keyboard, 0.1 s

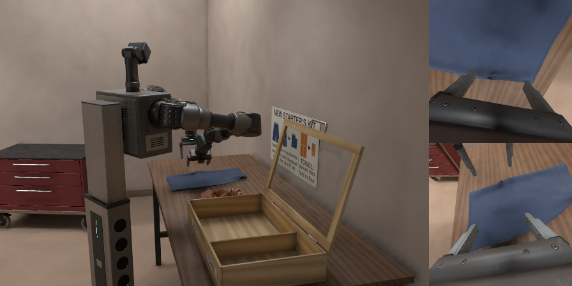R -95 573 2073, -17 71 69, 97 0 25, 101. L -142 577 2257, 0 100 0, -97 0 -25, 103. Base. Camera 717, 0 22 98, 100 1 0

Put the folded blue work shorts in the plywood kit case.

R> d1 f1 w1 L> d1 f1 w1 B 16 0 0.0
